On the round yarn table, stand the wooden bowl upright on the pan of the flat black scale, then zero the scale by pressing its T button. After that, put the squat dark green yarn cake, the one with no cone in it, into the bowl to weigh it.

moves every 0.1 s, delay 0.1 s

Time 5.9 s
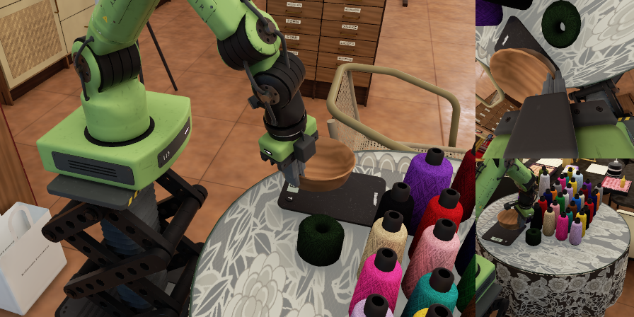C536 R530624408520596518428527436004e475520416

R540505530
R527520520
R513533510
R503531503
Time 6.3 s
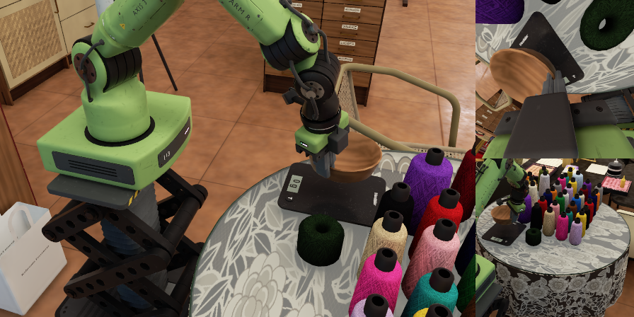C536 R544628418520596518428527436004e486527419

R499520499
R498509499
hold
hold
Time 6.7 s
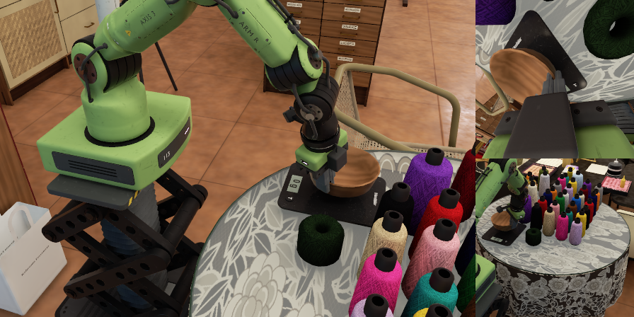C536 R545638419520596518429527436004e491533418

hold
hold
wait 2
R499498499
hold
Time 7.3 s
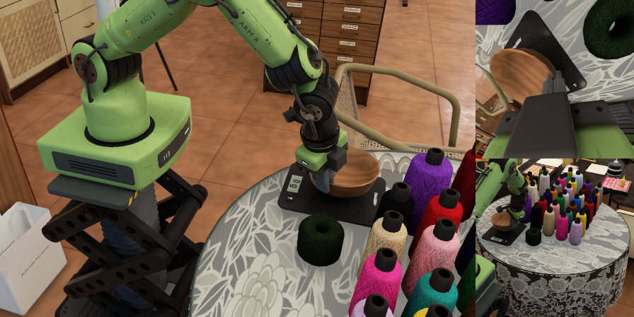C536 R545638419520596518429527436004e491533418

hold
hold
R500504500
R501509499
R502510498
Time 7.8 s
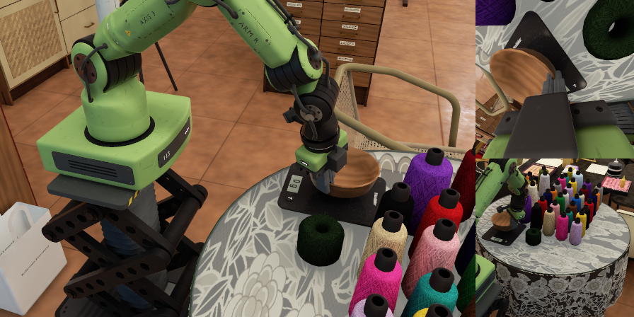C536 R545639419520596518429527436004e491533417

R501508499500500500530
R500504499
hold
hold
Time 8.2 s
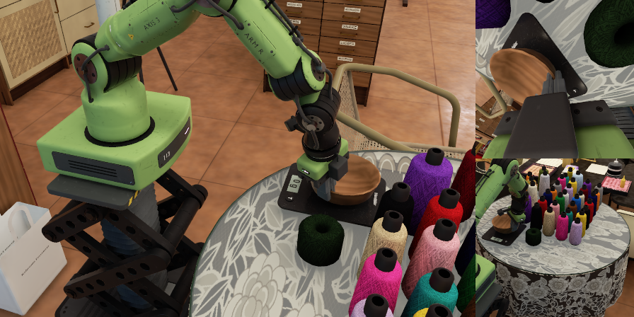C536 R546643418520596518429527435004e493536416

hold
hold
hold
hold
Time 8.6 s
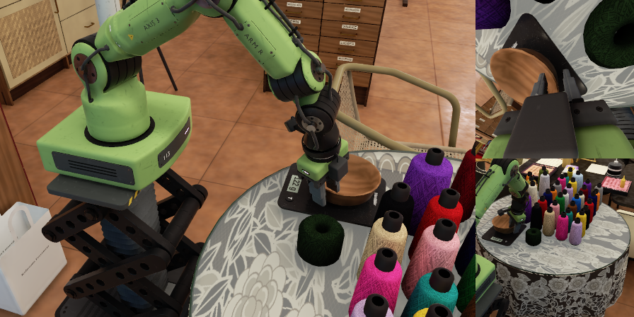C536 R546643418520596518429527436034e493536416

hold
hold
R496485498
R492472496500500500466
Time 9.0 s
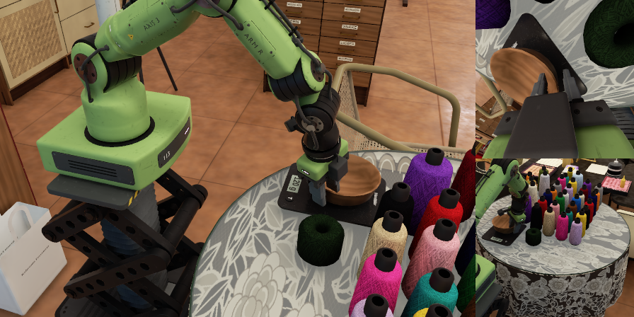C536 R546643418520596518429527436034e493536416

R486471499497497502500
R480478504494493505500
R477488509492490507500
R476497512491488508500
